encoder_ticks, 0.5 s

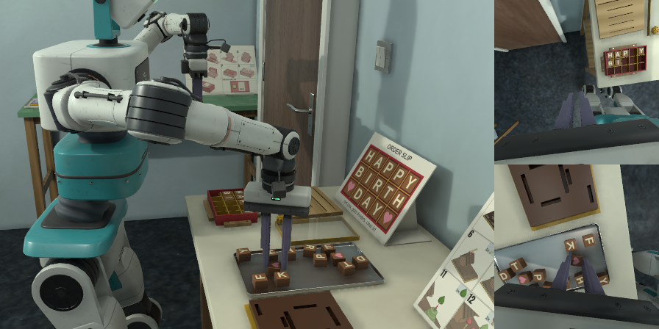R joints 105 54 -121 105 -86 70 -28, 444 -284 32, 0 0 -100, -97 24 0, 27. L joints 146 70 -118 141 -59 93 76, 260 260 218, 0 0 -100, 16 -99 0, 14. Torso joints 380. Base. Camera 335 -1200 562, 5 94 -33, 100 -5 2
3241,2662,670,3246,1068,2839,1733,27,3709,2848,708,3649,1372,3110,2911,14,380,0,0,2048

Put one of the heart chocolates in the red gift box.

3266,2670,684,3255,1087,2871,1729,23,3709,2849,708,3649,1372,3110,2911,14,380,0,0,2048
